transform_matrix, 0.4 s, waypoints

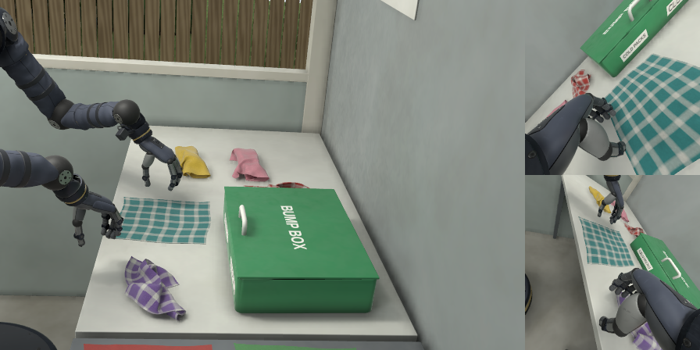R 441 -220 84, 0 0 -100, 63 78 0, 52, tips 15 13 124, 21 80 126, 4 80 125, -13 81 121, -27 83 109. L 542 139 64, -2 0 -100, -99 10 2, 52, tips 15 -13 125, 21 -80 125, 4 -80 125, -13 -81 122, -28 -85 110. Base. Camera 773 -1542 832, 3 92 -39, 100 0 8
right matrix: -0.776 0.631 -0.003 0.441 0.631 0.776 0.004 -0.220 0.005 0.002 -1.000 0.084; gripper: 0.052; thumb: 0.015 0.013 0.124; index: 0.021 0.080 0.126; middle: 0.004 0.080 0.125; ring: -0.013 0.081 0.121; little: -0.027 0.083 0.109
left matrix: -0.104 -0.994 -0.023 0.542 -0.995 0.104 0.004 0.139 -0.001 0.024 -1.000 0.064; gripper: 0.052; thumb: 0.015 -0.013 0.125; index: 0.021 -0.080 0.125; middle: 0.004 -0.080 0.125; ring: -0.013 -0.081 0.122; little: -0.028 -0.085 0.110
base: 0.000 0.000 0.000

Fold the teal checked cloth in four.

right matrix: -0.776 0.631 -0.003 0.441 0.631 0.776 0.005 -0.220 0.005 0.002 -1.000 0.084
left matrix: -0.094 -0.996 -0.008 0.561 -0.996 0.094 0.003 0.153 -0.002 0.008 -1.000 0.054; middle: 0.004 -0.081 0.125; little: -0.028 -0.083 0.110
